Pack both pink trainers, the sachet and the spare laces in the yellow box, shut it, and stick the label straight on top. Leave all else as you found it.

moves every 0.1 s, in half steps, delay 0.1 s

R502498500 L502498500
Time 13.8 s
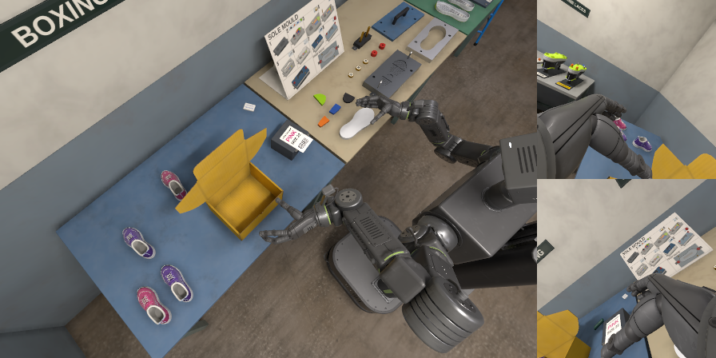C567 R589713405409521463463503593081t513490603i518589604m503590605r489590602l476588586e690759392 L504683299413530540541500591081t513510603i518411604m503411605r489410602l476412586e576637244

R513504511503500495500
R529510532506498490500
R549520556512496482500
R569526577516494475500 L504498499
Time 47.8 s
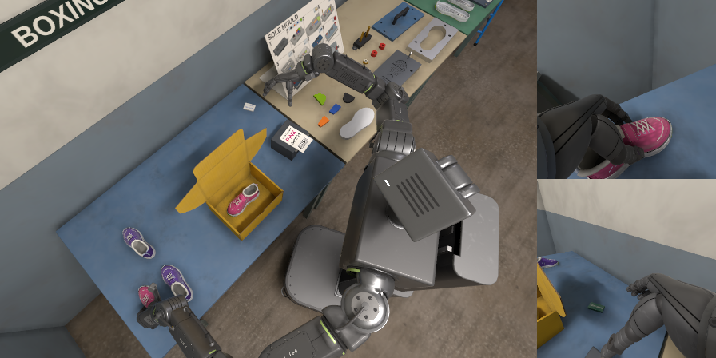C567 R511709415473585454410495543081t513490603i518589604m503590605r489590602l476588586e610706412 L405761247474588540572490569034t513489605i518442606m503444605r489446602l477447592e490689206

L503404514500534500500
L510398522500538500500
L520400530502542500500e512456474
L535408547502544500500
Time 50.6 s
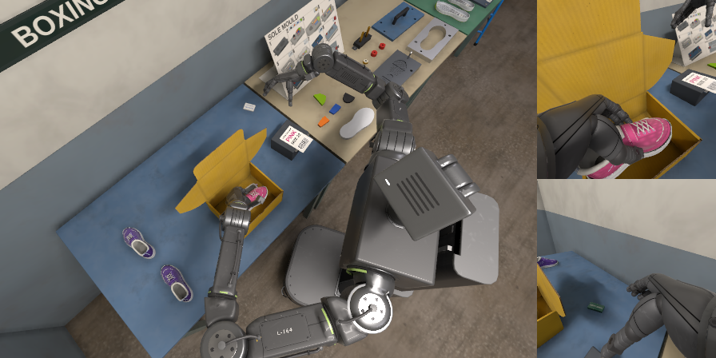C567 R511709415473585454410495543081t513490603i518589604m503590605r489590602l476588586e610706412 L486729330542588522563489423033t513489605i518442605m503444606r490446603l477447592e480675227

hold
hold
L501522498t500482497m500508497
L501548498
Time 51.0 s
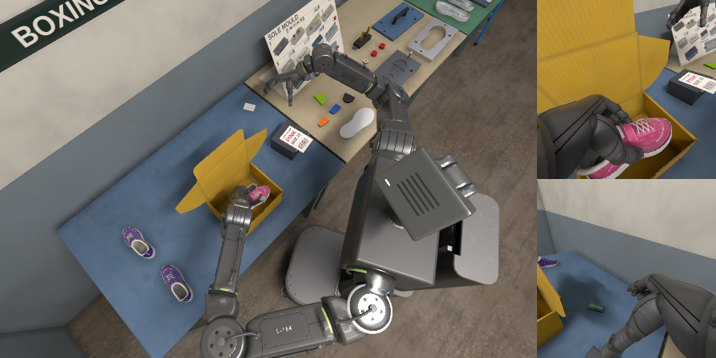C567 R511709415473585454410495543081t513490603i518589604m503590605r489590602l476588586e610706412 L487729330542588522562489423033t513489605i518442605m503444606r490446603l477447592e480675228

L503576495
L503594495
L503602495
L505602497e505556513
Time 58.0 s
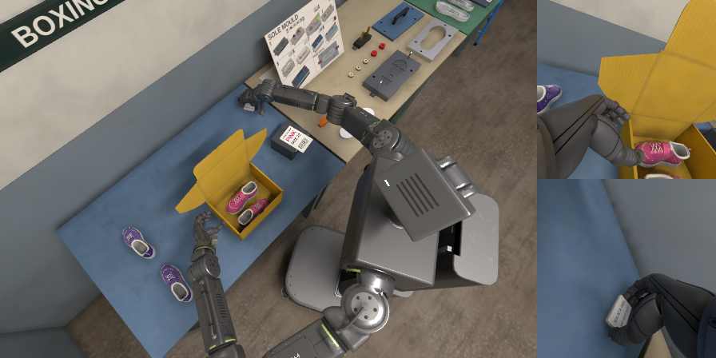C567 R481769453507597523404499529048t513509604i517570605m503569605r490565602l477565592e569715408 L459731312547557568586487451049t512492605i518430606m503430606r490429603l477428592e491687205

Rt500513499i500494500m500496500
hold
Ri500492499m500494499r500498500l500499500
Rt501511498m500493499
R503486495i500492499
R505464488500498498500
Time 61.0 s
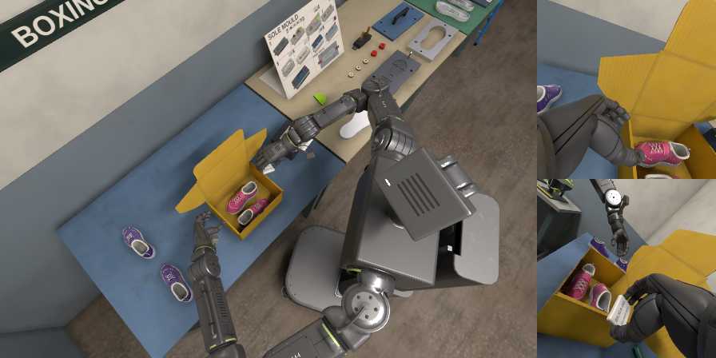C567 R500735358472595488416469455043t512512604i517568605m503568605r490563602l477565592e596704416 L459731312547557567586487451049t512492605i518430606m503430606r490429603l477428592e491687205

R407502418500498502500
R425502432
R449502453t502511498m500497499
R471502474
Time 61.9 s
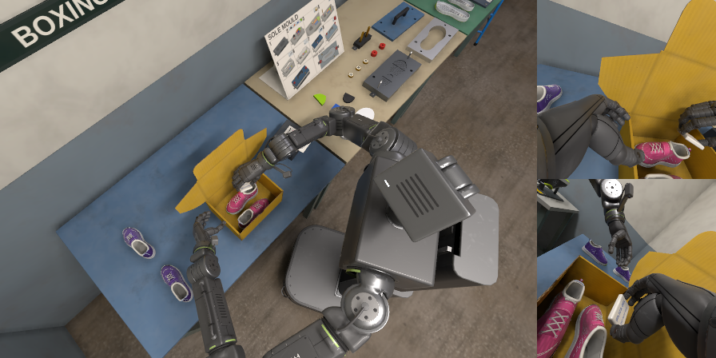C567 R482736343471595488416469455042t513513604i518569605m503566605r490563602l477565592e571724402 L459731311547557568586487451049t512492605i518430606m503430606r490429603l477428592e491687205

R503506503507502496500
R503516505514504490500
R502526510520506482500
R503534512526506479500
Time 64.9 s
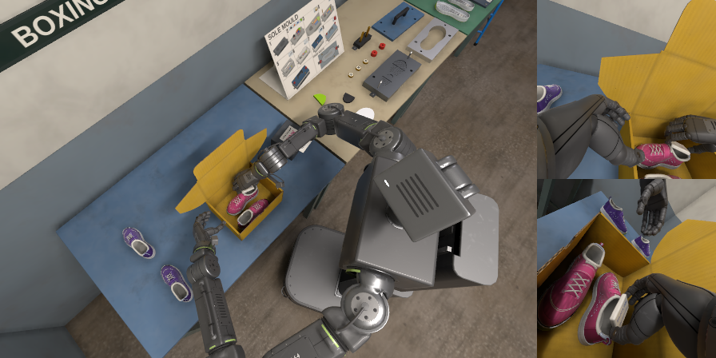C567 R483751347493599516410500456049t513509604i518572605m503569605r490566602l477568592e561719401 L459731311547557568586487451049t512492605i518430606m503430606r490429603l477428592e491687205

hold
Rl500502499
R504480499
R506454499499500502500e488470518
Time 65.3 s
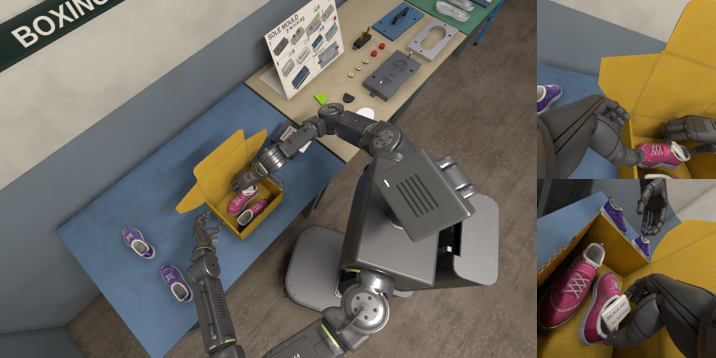C567 R483751347493599516410500456059t512504604i518576605m503575605r490575602l477575592e561719401 L459731311547557568586487451049t512492605i518430606m503430606r490429603l477428592e491687205

R521424493494496510500e497456530
R540404486486494518500e518456539
R556390494477488516500e541450549
R569386513472484503500
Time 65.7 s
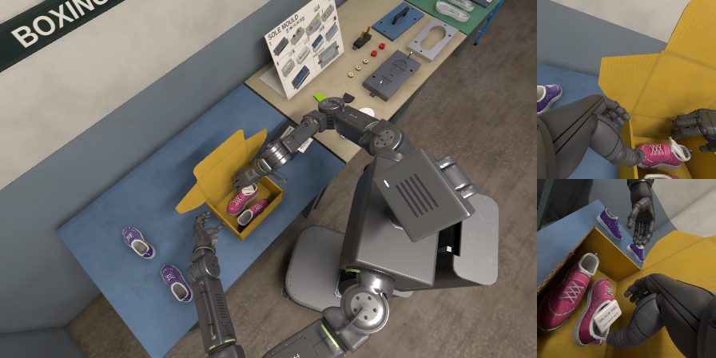C567 R485741346488598513411495455059t512503604i518576605m503575605r490575602l477574592e561714405 L458732311547557568586487451049t512492605i518430606m503430606r490429603l477428592e491687205

R575388535468480489500
R576388549468478479500
R573390560467480475500
R567388570469484475500
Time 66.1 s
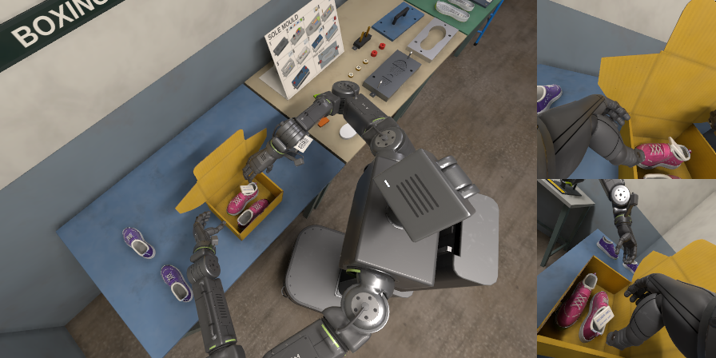C567 R496724349489599496415489448059t513503604i518576605m503575605r490575602l477574592e571703415 L459731312547557568586487451049t512492605i518430606m503430606r490429603l477428592e491687205

R554392581474490480500
R540394593480498487500
R519408607486510495500
R499422616494520501500
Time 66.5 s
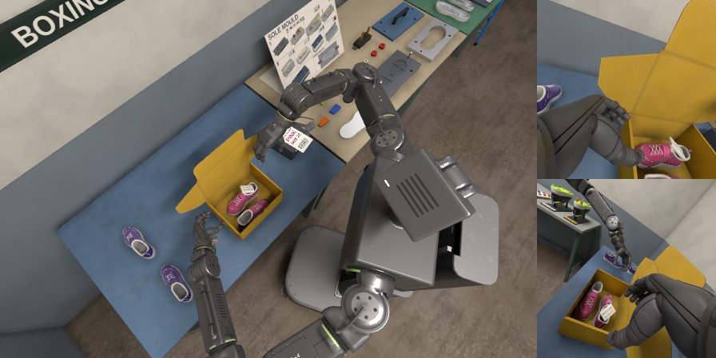C567 R505706361501598481417490444059t513503604i518576605m503575605r490575602l477574592e583690420 L459731312547557568586487451049t512492605i518430606m503430606r490429603l477428592e491687205

R475452620499528504500
R454484619503532505500
R435520609503530503500
R422550598502528500500
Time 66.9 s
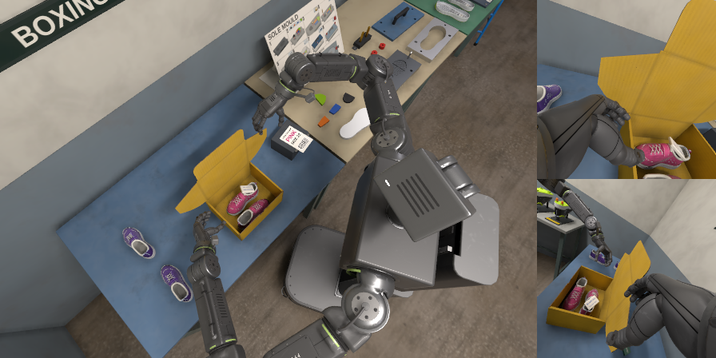C567 R503697380497598479411488456059t513503604i518576605m503575605r490575602l477574592e589685422 L459731312547557568586487451049t512492605i518430606m503430606r490429603l477428592e491687205

R416574583501524496500
R413590572500522494500
R414600561500520492500
R416606552500520492500
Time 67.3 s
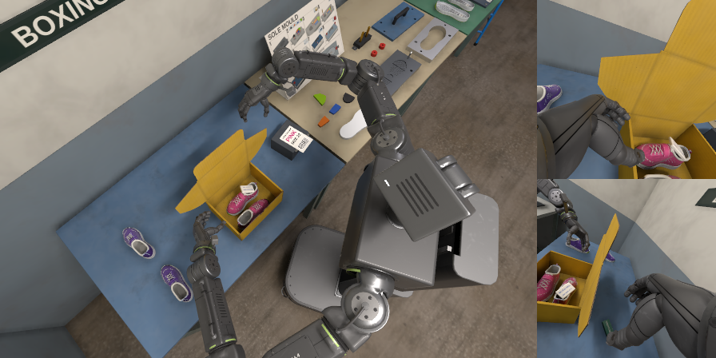C567 R489706395496598479406489469059t513503604i518576605m503575605r490575602l477574592e583690420 L459731312547557568586487451049t512492605i518430606m503430606r490429603l477428592e491687205

R420612541500520492500
R421618530500522492500
R428624516500524494500
R435630502502524493500
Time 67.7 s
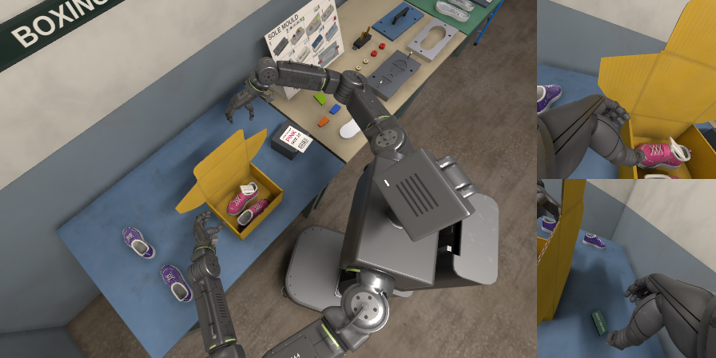C567 R476724403499597478402494479059t513503604i518576605m503575605r490575602l477574592e572698417 L459731312547557568586487451049t512492605i518430606m503430606r490429603l477428592e491687205

R446630489502524493500
R455624478502524493500
R464608474503522495500
R473588476503518497500
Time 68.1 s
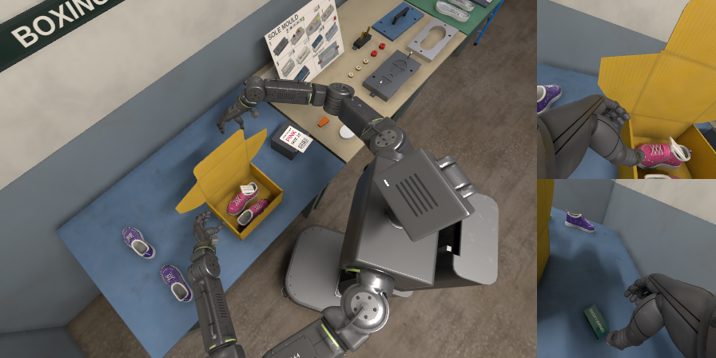C567 R466744403500597478400498492059t513503604i518576605m503575605r490575602l477574592e564706411 L459731312547557568586487451049t512492605i518430606m503430606r490429603l477428592e491687205

R483560482503512497500
R491534488
hold
hold
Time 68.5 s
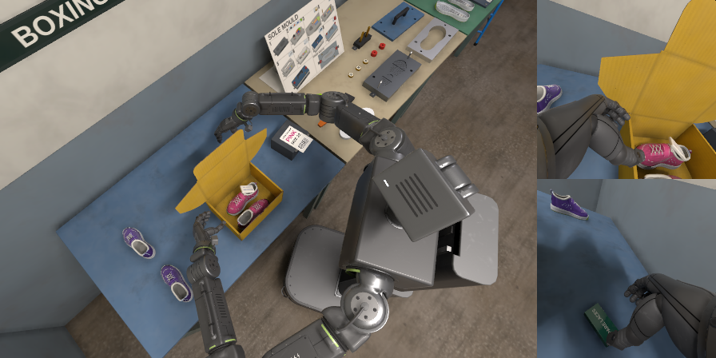C567 R462756400500598479400500500059t513503604i518576605m503575605r490575602l477574592e560711407 L459731312547557568586487451049t512492605i518430606m503430606r490429603l477428592e491687205

hold
hold
R504514493t500501500i500498500m501499500r500499500l500502499
R509530487
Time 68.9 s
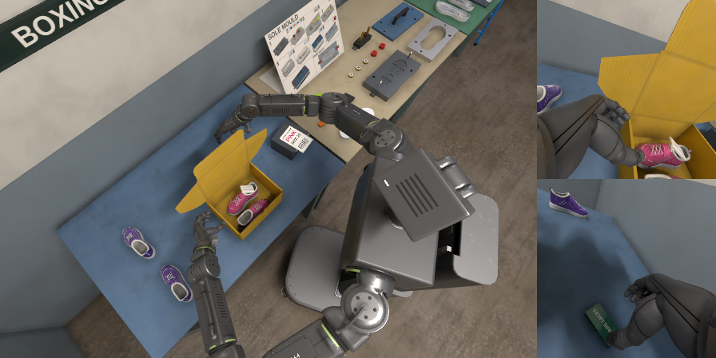C567 R462756400500598479400500501059t513503604i518576605m503575605r490575602l477574592e560711407 L459731312547557568586487451049t512492605i518430606m503430606r490429603l477428592e491687205

R512548482
R512554482l499503499
R510552483
R507544486
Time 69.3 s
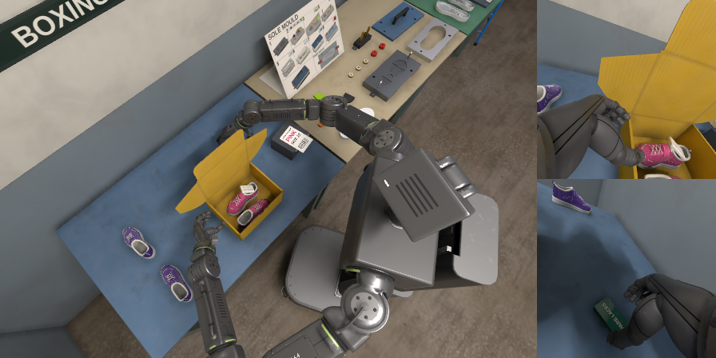C567 R464764397500598479400501501057t513504604i518574605m504574605r490575602l478573592e561714406 L459731312547557568586487451049t512492605i518430606m503430606r490429603l477428592e491687205

R506530490
hold
hold
hold
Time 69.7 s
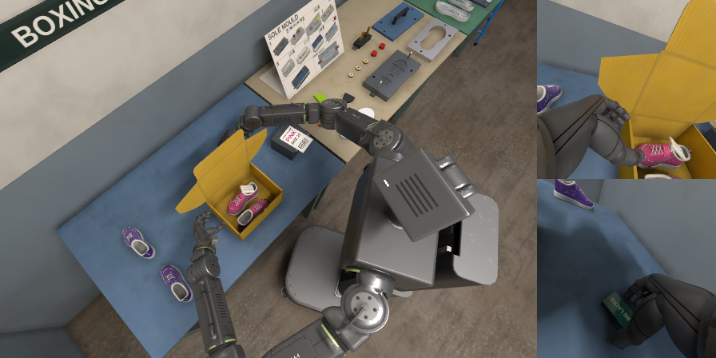C567 R464769396500598479400500501057t513504604i518574605m504574605r490575602l477574592e561716404 L459731312547557568586487451049t512492605i518430606m503430606r490429603l477428592e491687205

Rt500504500i500496500m500497500r500497500l499499500
Rt500506500i500494500m500495500r500495500l499497500
Ri500494500l500498499
Rt500505500i500494500m500495500r500495500
Rt500505500i500495500m500496500r500495500
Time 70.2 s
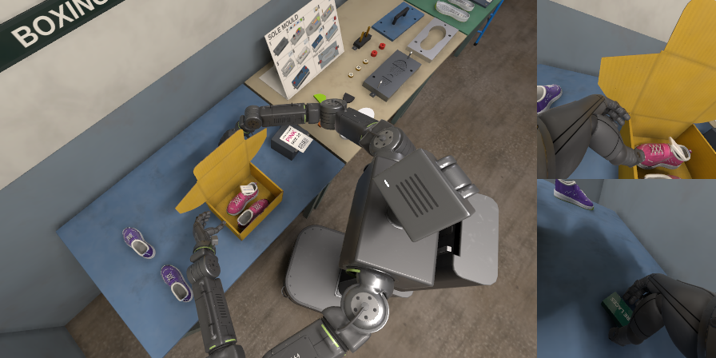C567 R464769396500598479400500501047t513509604i517568605m504569605r490571602l477569593e561716404 L459731312547557568586487451049t512492605i518430606m503430606r490429603l477428592e491687205

Ri500495500m500496500r500495500l499498499
Rt500504500i500495500m500496500r500495500l500495500
Rt500504500i500496500m500496500r500495500l500494500
Rt500504500i500496500m500496500r500495500l500494500
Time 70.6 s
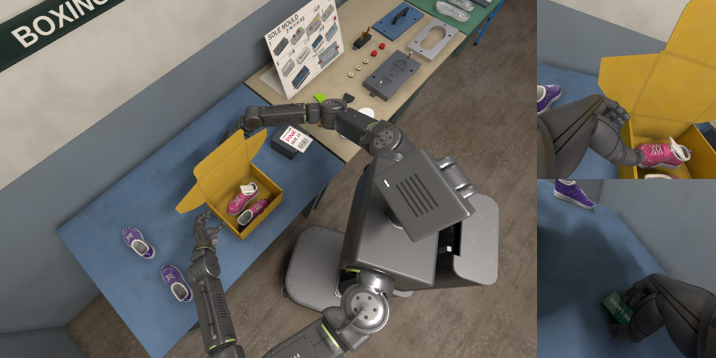C567 R464769396500598479400500501036t513514604i517562605m504564605r490566602l477567591e561716404 L459731312547557568586487451049t512492605i518430606m503430606r490429603l477428592e491687205

Rt500504500i500496500m500496500r500495500l500494500
Rt500504500i500496500m499496501r499495500l500495500
Rt500499500i500501500m499496501r499495500l500495500
Rm500496500r500495500l500495500
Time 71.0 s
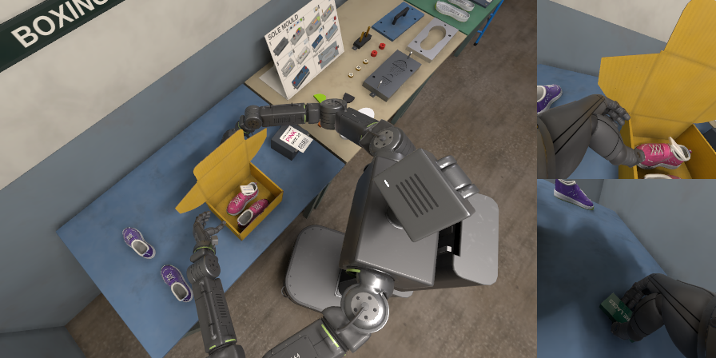C567 R464769396500598479400500501030t513517605i518559605m503560605r490561602l477560591e561716404 L459731312547557568586487451049t512492605i518430606m503430606r490429603l477428592e491687205

Rm500495500r500495500l500495500
Rm500495500r500495500l500495500
Rm500496500r500495500l500495500
Rm500495500r500495500l500495500
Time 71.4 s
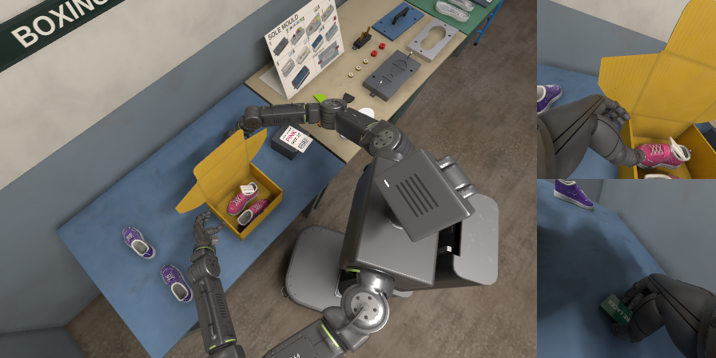C567 R464769396500598479400500501031t513515605i518561605m503555605r489555602l477554592e561716404 L459731312547557568586487451049t512492605i518430606m503430606r490429603l477428592e491687205

Rt500506500i500498500m500500499r500499500l500502500
Rt500511498i500496499l500503500
Rt501515497i500494499m500499499
Rt500512497m500497499
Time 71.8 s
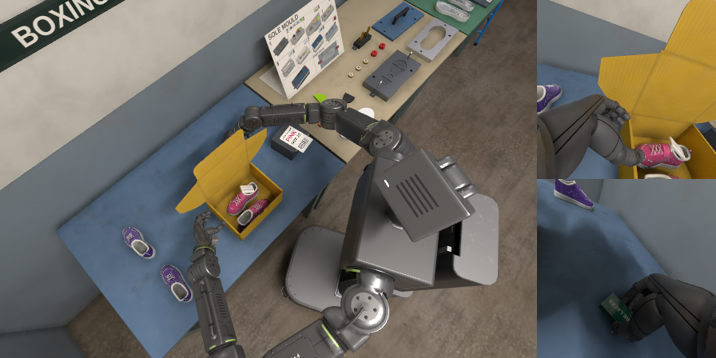C567 R464769396500598479400500501027t513518604i518559605m503556605r489552602l477554592e561716404 L459731312547557568586487451049t512492605i518430606m503430606r490429603l477428592e491687205

Rt500509498i500495499m500495499r500498500l500499500
Rt499507499
Ri500496499
Rt499509498i500495499
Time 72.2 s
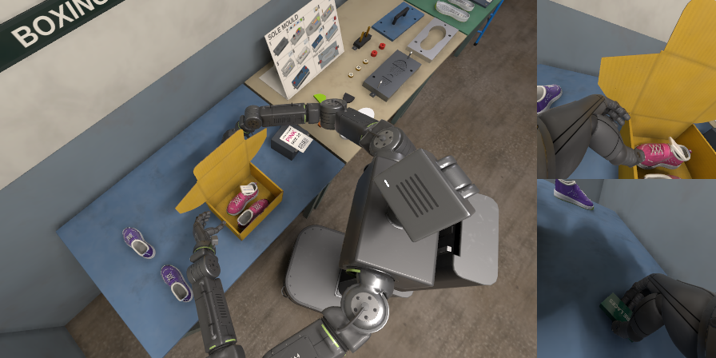C567 R464769396500598479400500501027t513518604i518558605m503555605r489552602l477553592e561716404 L459731312547557568586487451049t512492605i518430606m503430606r490429603l477428592e491687205

Rt500511498r500498499
Rt500512498
R501486504498498500500t500509499i500497500
R497460511495496503500t499508499m500497500
R491432521489494505500
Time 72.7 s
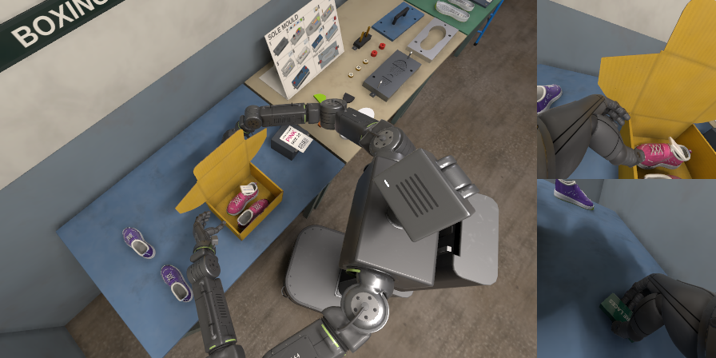C567 R464769396500598479400500500026t513518604i518558605m503555605r489552602l477553592e561716404 L459731312547557568586487451049t512492605i518430606m503430606r490429603l477428592e491687205

R486412526487494505500r501499500
R487402530485492506500
R487396530485492506500
R495392528485490506500
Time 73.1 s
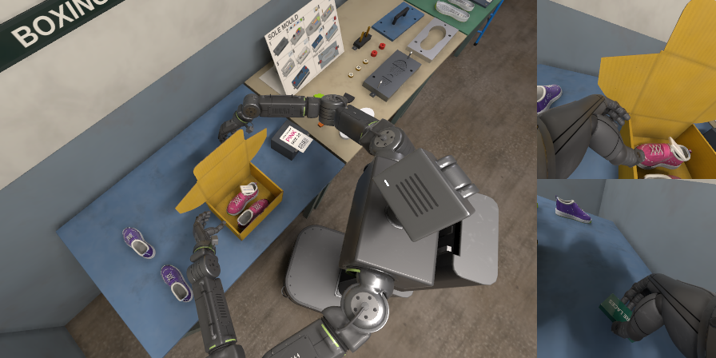C567 R462757400499596473400498497027t513517605i518558605m503555606r490552602l477553592e560712406 L459731312547557568586487451049t512492605i518430606m503430606r490429603l477428592e491687205

R503388522485490508500
R518384516487490507500e508460523
R534384506489490507500e524458529
R550386495493490506500t500510498i500496499m501496498
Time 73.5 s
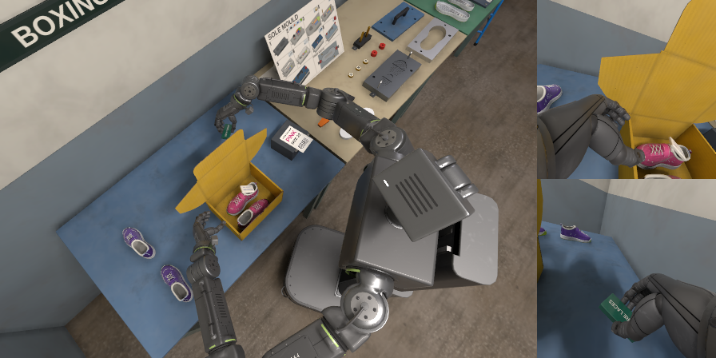C567 R462739403497594465401493492027t513517605i518558605m503555606r490552602l477553592e559706409 L458731312547557568586487451049t512492605i518430606m503430606r490429603l477428592e491687205

R565388488496488507500t500511498r500498499
R577392478498488507500t500512497i500495498m501495498
R586394472500488506500i500495499
R594398466500488508500
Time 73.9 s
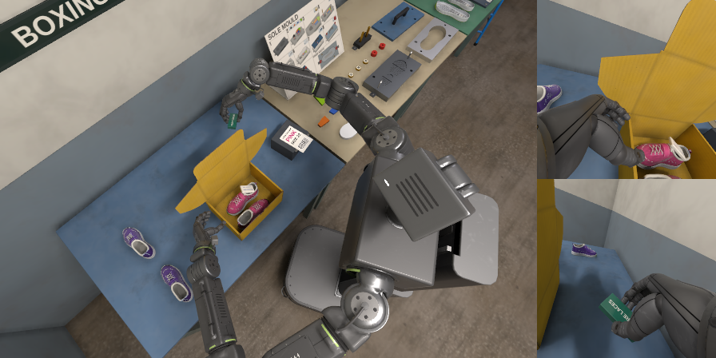C567 R471721402495593463402489487026t513518605i518558605m504555605r490552602l477553592e568700415 L459731312547557568586487451049t512492605i518430606m503430606r490429603l477428592e491687205

R601404458502488508500
R603410449501488506500
R604416437501486504500
R599432419500484502500
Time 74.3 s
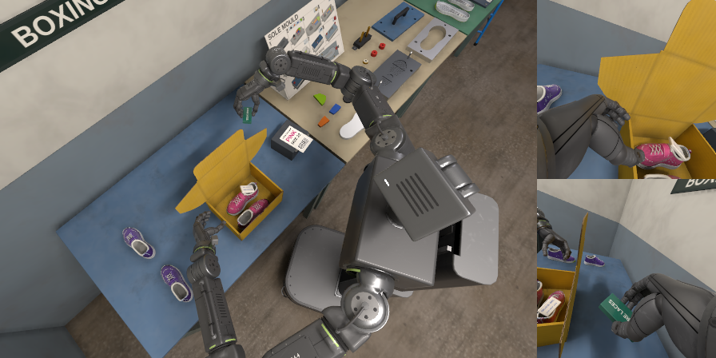C567 R484706398493593463403485481026t513518604i518558605m504555605r490552602l477553592e581693420 L459731312547557567586487451049t512492605i518430606m503430606r490429603l477428592e491687205

R591452403502482500500
R574478386501482496500
R555506375498482492500
R532532368498482492500
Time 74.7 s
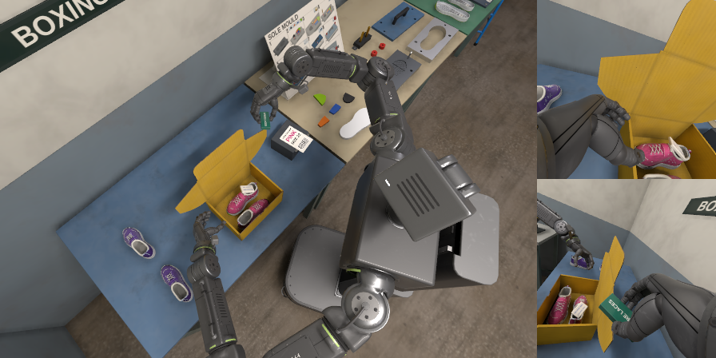C567 R500696382495593464405484472026t513518604i518558605m504555605r490552602l477553592e592686421 L459731312547557567586487451049t512492605i518430606m503430606r490429603l477428592e491687205

R516552368498482490500
R500566370498484492500e428556485
R487572375499486496500
R476578380500490502500
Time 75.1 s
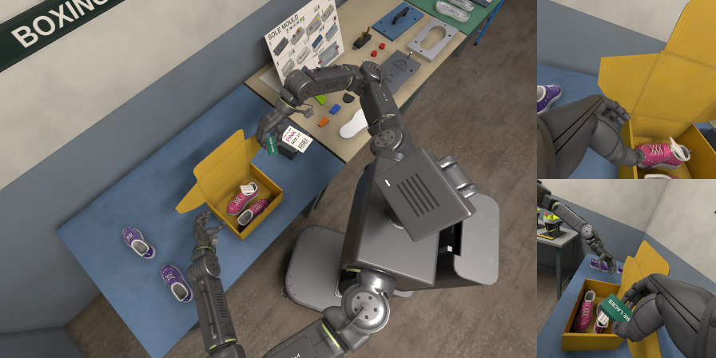C567 R504703362503593464408489463026t513518604i518558605m504555605r490552602l477553592e585692420 L459731312547557567586487451049t512492605i518430606m503430606r490429603l477428592e491687205

R463582388504494507500
R451586397505496511500
R441588406506500517500
R433588416507502519500
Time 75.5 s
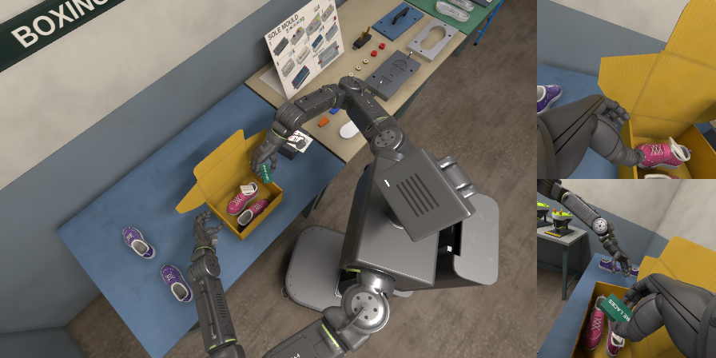C567 R499716344504594465410488459026t513518604i518558605m504555605r490552602l477553592e572703415 L459731312547557568586487451049t512492605i518430606m503430606r490429603l477428592e491687205

R431586425507502521500
R438578435507502521500
R449564447506502517500
R464546464505504513500t501512498
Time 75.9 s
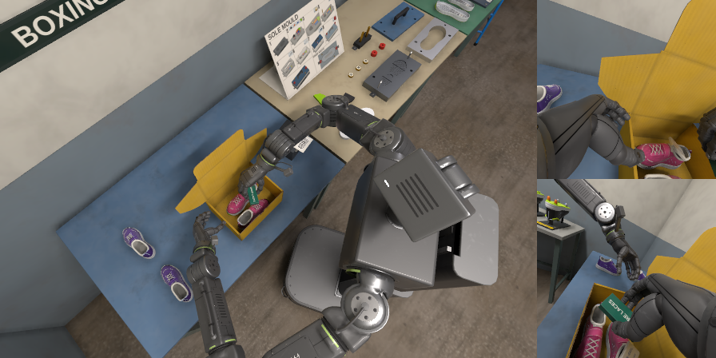C567 R487730331494595469411481458026t513518604i518558605m504555605r490552602l477553592e562715405 L458731311547557568586487451049t512492605i518430606m503430606r490429603l477428592e491687205

R481526480
hold
Rt500508499i499497499m500496499r500499500
hold
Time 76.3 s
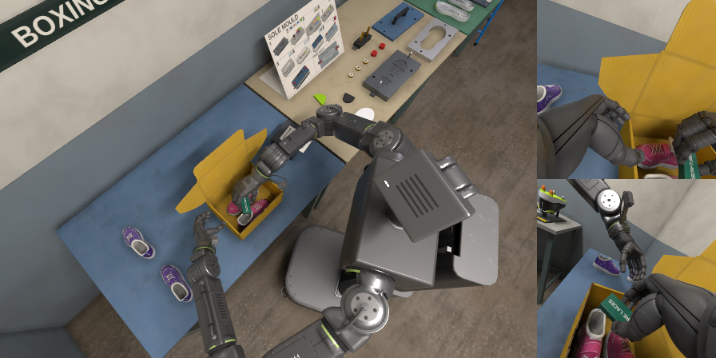C567 R482736326489595471412477459026t513518604i518558605m504555605r490552602l477553592e559720400 L459731311547557568586487451049t512492605i518430606m503430606r490429603l477428592e491687205

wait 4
R502498501
hold
hold
R499512496504496493500
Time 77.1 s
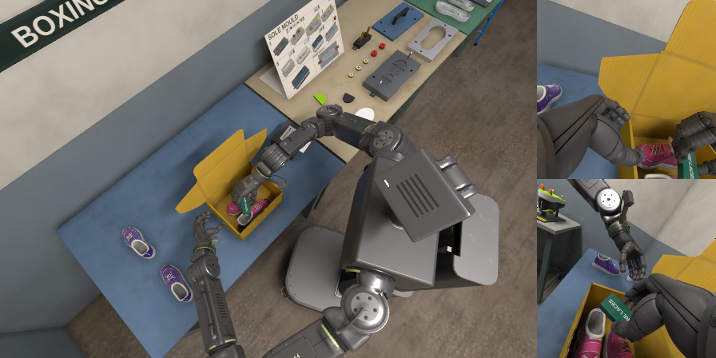C567 R482736326488595471412477459027t513517605i517558605m504555605r490552602l477553592e559720400 L459731311547557568586487451049t512492605i518430606m503430606r490429603l477428592e491687205

R495526489509492485500
R491542482513490476500
R490550476516488473500
R490554478514490474500
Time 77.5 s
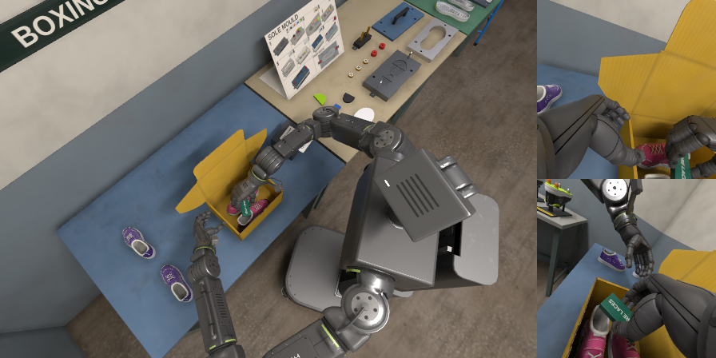C567 R481740325498597475412486455027t513517605i517558605m504555605r490552602l477553592e556720398 L459731311547557568586487451049t512492605i518430606m503430606r490429603l477428592e491687205

R493552481513490478500t499510498m500496498
R497548488t499512497i501496499m500495498r500498499
R500542494t499510498m500496498
R501528498t499508499i500497500r500499500
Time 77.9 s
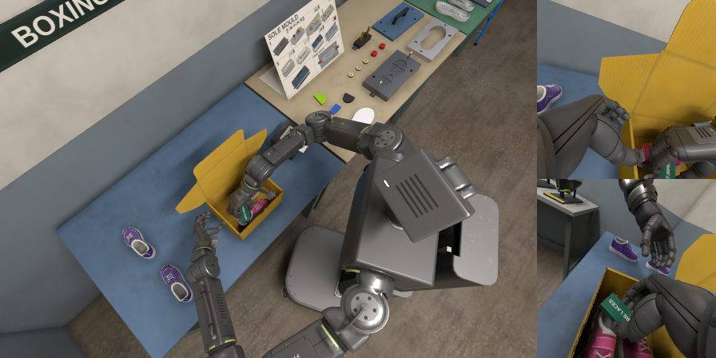C567 R480749322510598482413499450026t513518604i518558605m504555605r490552602l477553592e549720394 L458732311547557568586487451049t512492605i518430606m503430606r490429603l477428592e491687205

hold
Rt499509498i500496499
Rt499508499r500498499
Rt499509498
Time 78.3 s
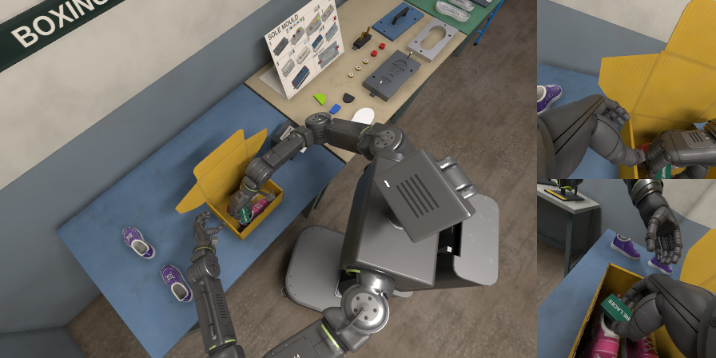C567 R480752322510598482413500450026t513518604i518558605m503555605r490552602l477553592e549721393 L459731311547557568586487451049t512492605i518430606m503430606r490429603l477428592e491687205

Rt499511498i500495499m500495499
Rt500506499i500498499m500498499r500499500
Rt500501500i500501500m500500501r500500501
Rt500499500m500501500r500501500l500501500
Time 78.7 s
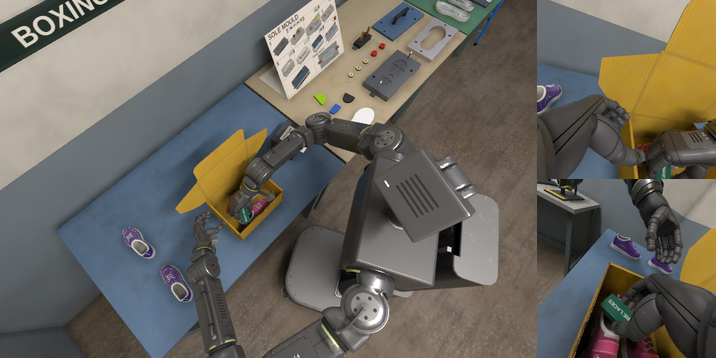C567 R480752322510598482413500450027t513518605i518559605m503555605r489552602l477553592e550721393 L459731311547557568586487451049t512492605i518430606m503430606r490429603l477428592e491687205

Rt500498500i500502500m500502500r500502500l500502500
Rt500497500i500502500m500502499r500503500l500503500
Rt500496500i500503500m500503500r500503500l500504500
Rt500492500i500506500m500509500r500509500l500511500
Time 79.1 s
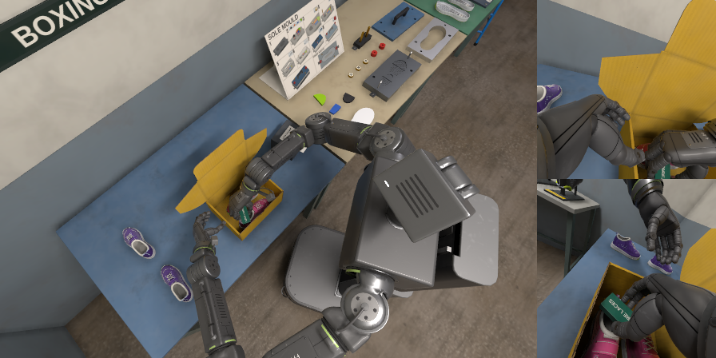C567 R480752322510598482413500450030t513517604i518561605m503558605r489555602l477555592e550721393 L458731311547557568586487451049t512492605i518430606m503430606r490429603l477428592e491687205

Rt499492500i500505500r500510500l500513500
Rt499492500r500510500
hold
hold
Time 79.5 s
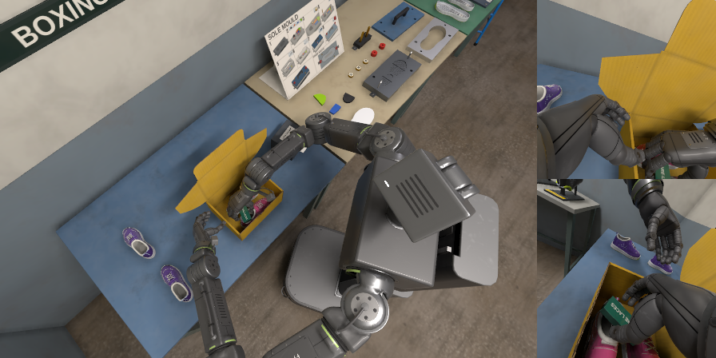C567 R480752322510598482413500450043t513511604i518566605m503566605r489565603l477568592e550721393 L458731311547557568586487451049t512492605i518430606m503430606r490429603l477428592e491687205

hold
R503484503
R501458506t499499500
R497430521
